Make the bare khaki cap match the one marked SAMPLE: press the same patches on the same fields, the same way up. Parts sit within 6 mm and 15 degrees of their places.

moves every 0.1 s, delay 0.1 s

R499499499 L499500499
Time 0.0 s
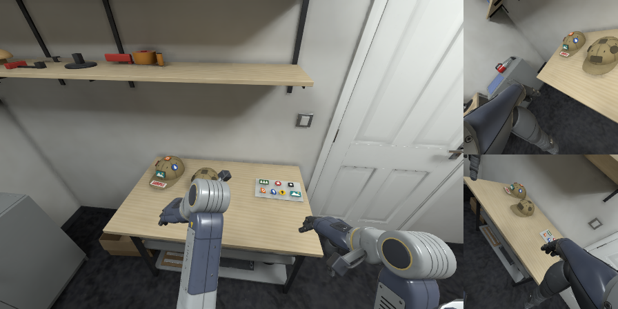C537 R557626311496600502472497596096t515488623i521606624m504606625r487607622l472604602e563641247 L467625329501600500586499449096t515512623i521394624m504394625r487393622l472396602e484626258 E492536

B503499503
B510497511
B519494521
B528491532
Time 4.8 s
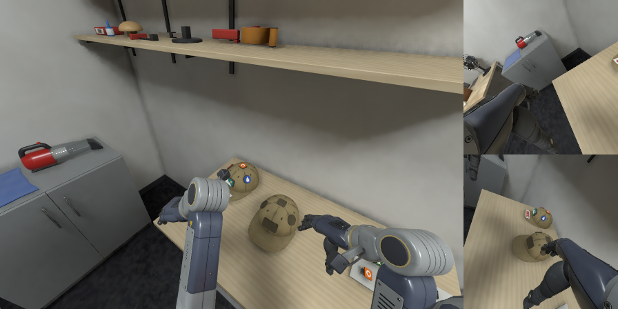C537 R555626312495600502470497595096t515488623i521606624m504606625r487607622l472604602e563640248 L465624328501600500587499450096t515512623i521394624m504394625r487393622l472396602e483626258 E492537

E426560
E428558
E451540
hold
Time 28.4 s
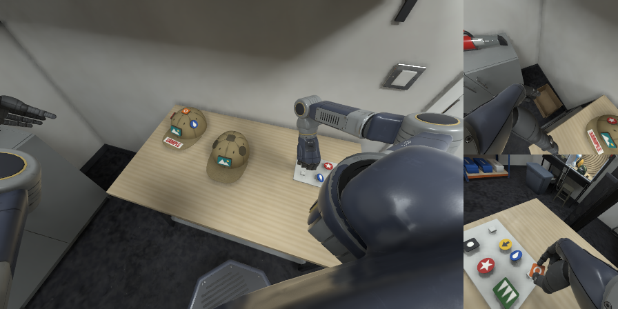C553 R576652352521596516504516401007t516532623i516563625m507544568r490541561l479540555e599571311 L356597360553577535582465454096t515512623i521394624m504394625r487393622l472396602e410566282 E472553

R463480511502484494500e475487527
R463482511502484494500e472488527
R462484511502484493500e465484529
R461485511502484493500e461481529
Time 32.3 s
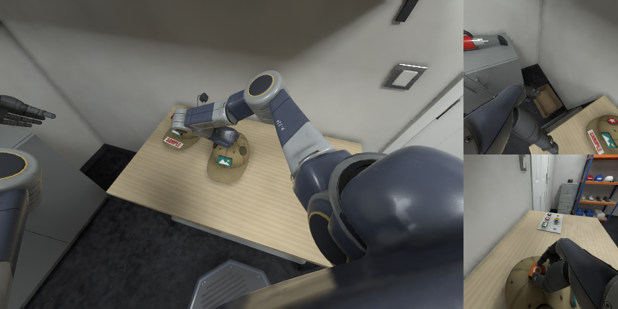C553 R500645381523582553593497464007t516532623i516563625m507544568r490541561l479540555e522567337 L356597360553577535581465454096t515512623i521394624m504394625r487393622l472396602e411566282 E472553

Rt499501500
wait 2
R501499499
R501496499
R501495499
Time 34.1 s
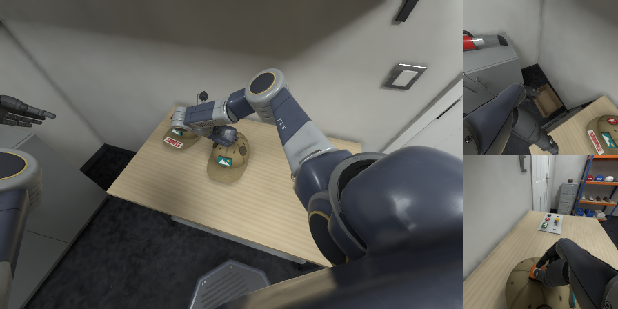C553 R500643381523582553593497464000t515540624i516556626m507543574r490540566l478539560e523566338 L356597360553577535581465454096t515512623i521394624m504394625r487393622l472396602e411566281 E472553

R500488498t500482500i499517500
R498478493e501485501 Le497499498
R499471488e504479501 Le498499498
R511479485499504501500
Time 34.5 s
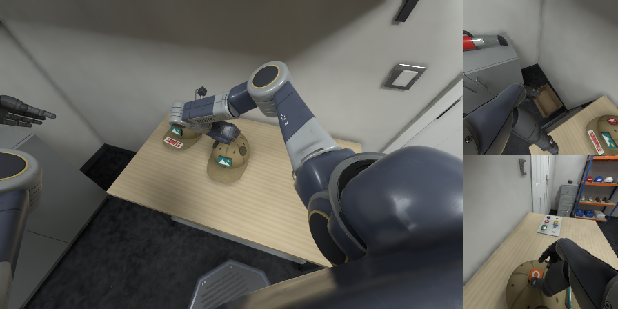C553 R500636379522582553593498464021t515522624i515572626m507543574r490540566l478539560e524562338 L356597360553577535582465454096t515512623i521394624m504394625r487393622l472396602e411566281 E472553

R526494485498509503500
R538503485498512504500
R544506484498513505500
R547507484499513505500e541498501
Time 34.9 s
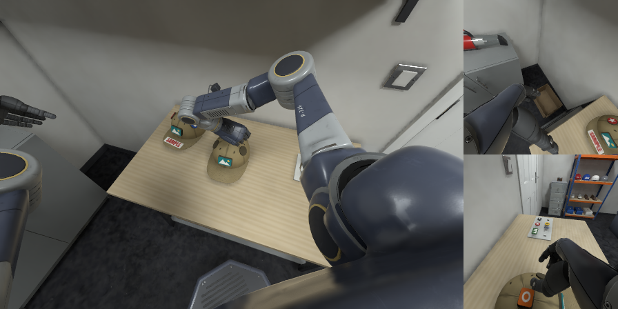C553 R512634373525584548588501452023t515521624i515573626m507543574r490540566l478539560e535558340 L356597360553577535581465454096t515512623i521394624m504394625r487393622l472396602e411566281 E472553

R547507484499513505500e541496498
R547507484499512505500
R546508484499512505500
R546509484500512505500
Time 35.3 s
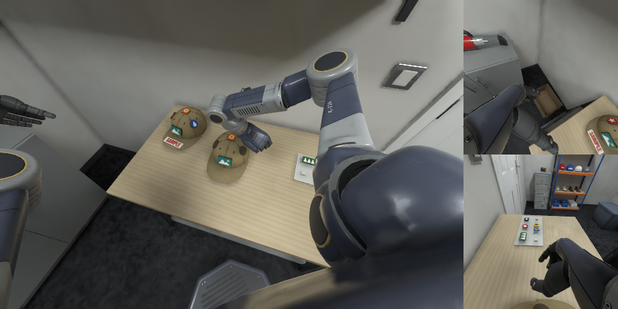C553 R532637366527587542577507437023t515521624i515573626m507543574r490540566l478539560e555556339 L356597360553577535581465454096t515512623i521394624m504394625r487393622l472396602e411566281 E472553

R547510484501512506500
R547511484501511507500e543497482
R546512484501510507500
R546512483501510507500
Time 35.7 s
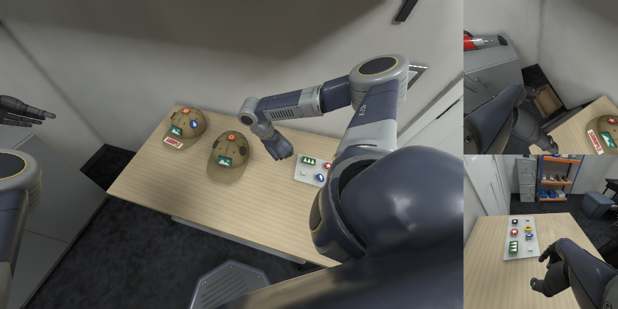C553 R552642359525589539564514425023t515521624i515573626m507543574r490540566l478539560e575555332 L356597360553577535581465454096t515512623i521394624m504394625r487393622l472396602e411566281 E472553

R546512482502510507500
R545513481502509507500
R544514480502509507500
R544514479503509508500e533500462
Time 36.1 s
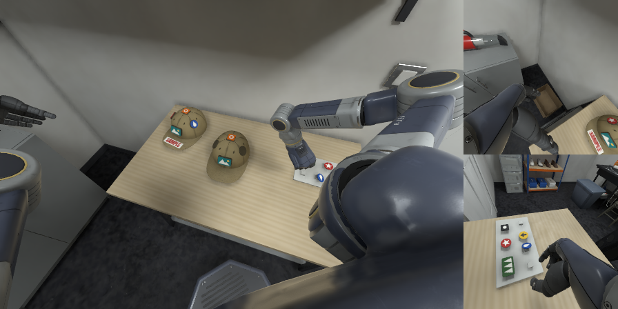C553 R572649351521590538551523417023t515521624i515573626m507543574r490540566l478539560e593555319 L356597360553577535581465454096t515512623i521394624m504394625r487393622l472396602e411566281 E472553

R543514478503508508500e529497462
R537512479503506507500
R529511482502504506500
R516507488501503504500
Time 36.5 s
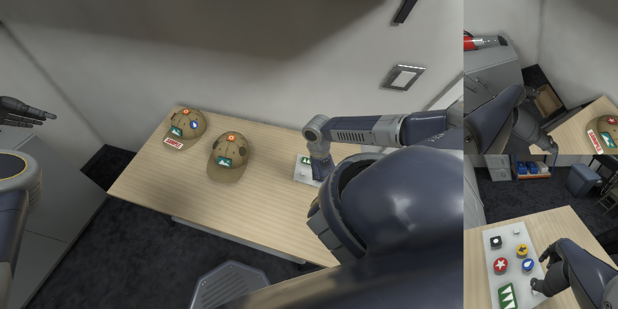C553 R589656343515591540538532413023t515521624i515573626m507543574r490540566l478539560e606556302 L356598360553577535582465454096t515512623i521394624m504394625r487393622l472396602e410566282 E472553

R506501496
hold
hold
hold
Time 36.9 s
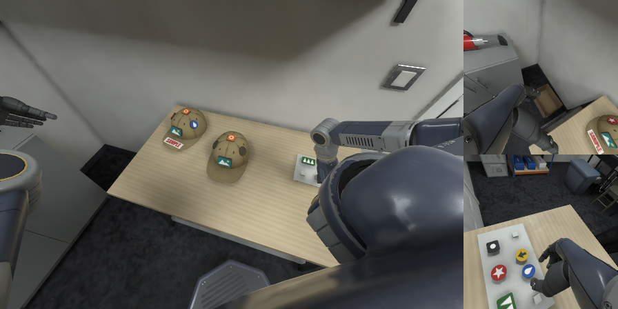C553 R592657341514591540536533413023t515521624i515573626m507543574r490540566l478539560e609556297 L356598360553577535582465454096t515512623i521394624m504394625r487393622l472396602e410566281 E472553

R500499498
hold
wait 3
R499499499
R498499499
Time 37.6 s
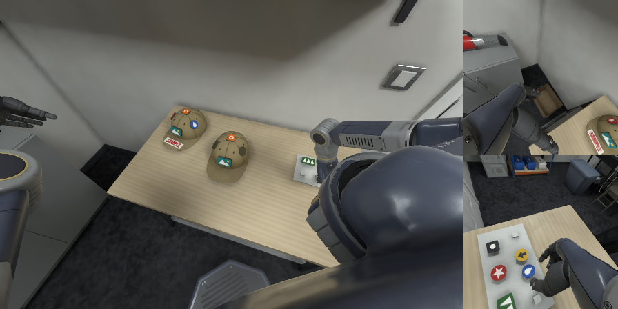C553 R592657341514591540536533413023t515521624i515573626m507543574r490540566l478539560e609556297 L356598360553577535582465454096t515512623i521394624m504394625r487393622l472396602e411566281 E472553

hold
hold
hold
R506511502t500503500i500498500
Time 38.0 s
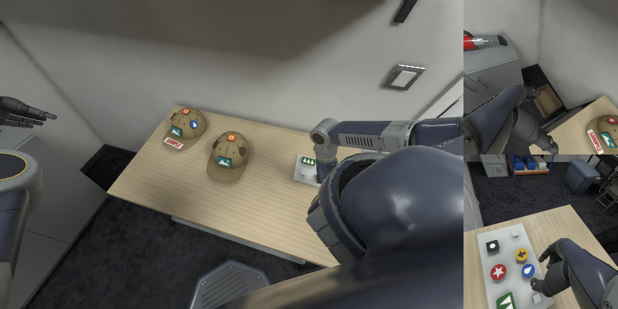C553 R591657341514591540536533413023t515521624i515573626m507543574r490540566l478539560e609556297 L356598360553577535582465454096t515512623i521394624m504394625r487393622l472396602e411566281 E472553

R512523505t500506499i500495499m500500498r500500498l501500498
R510524505t500502500i500498500m499500500r501500500l501500500
R505519504t500504499i500496499m500500499r500500499l501500499
R500514502t500500501i500499500m500500501r500500501l500500501
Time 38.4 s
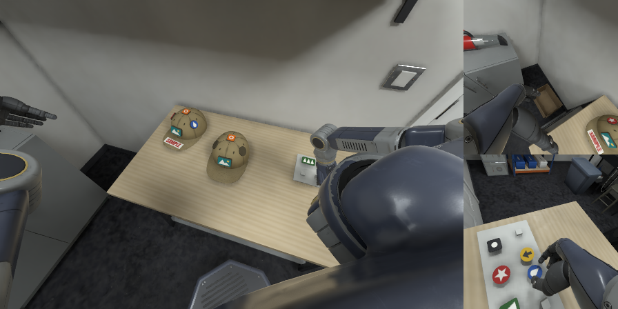C553 R595665343514591540536533413017t515524624i515570625m506543573r490540565l479539559e608562298 L356598360553577535582465454096t515512623i521394624m504394625r487393622l472396602e410566281 E472553

R498510500t500503500i500497500r499500500l500500499
R498504500i500497500m500500498r500501498l500500498
R499501499t500499500i499500500m500500501r500500501l500500501
Rt500499500l500500501
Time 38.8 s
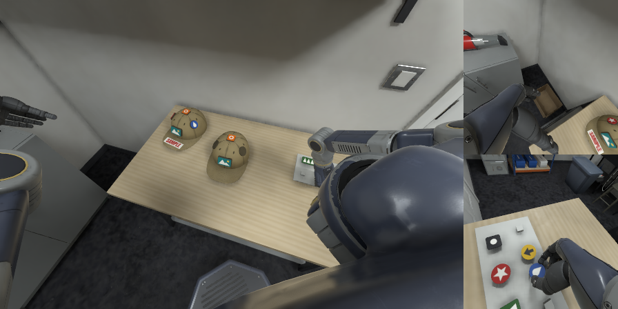C553 R595669344514591540536533413015t515526624i515568625m507543573r490540564l479539558e607565300 L356598360553577535582465454096t515512623i521394624m504394625r487393622l472396602e411566282 E472553

hold
hold
hold
hold
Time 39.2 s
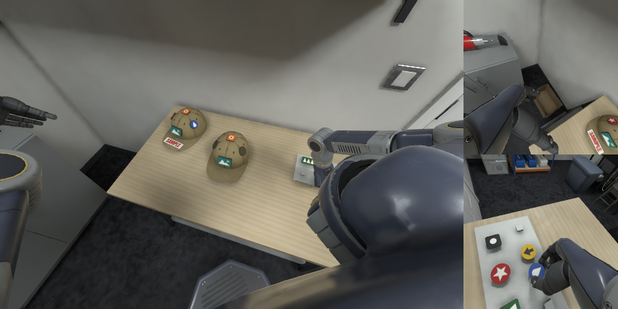C553 R594669344514591540536533413016t515525624i515569625m507543574r490540566l478539560e607566300 L356598360553577535582465454096t515512623i521394624m504394625r487393622l472396602e410566281 E472553

hold
R500498499t500504500i501496500
R500498500t500505500
R500498500i500496500
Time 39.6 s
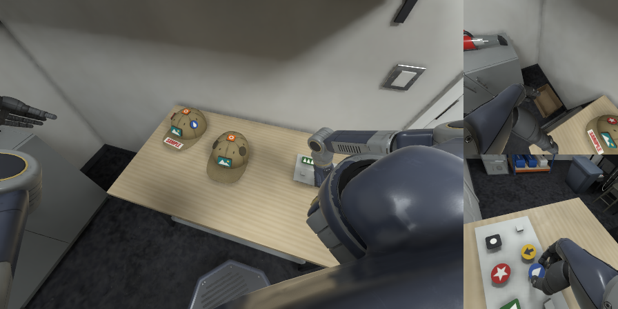C553 R594669344514591540536533413014t515526624i515567625m507543574r490540566l478539560e607565300 L356598360553577535582465454096t515512623i521394624m504394625r487393622l472396602e411566282 E472553

Rt500505500i500496500
Ri500496500
Rt499504500i500496500
R500498498t499504500i500495500
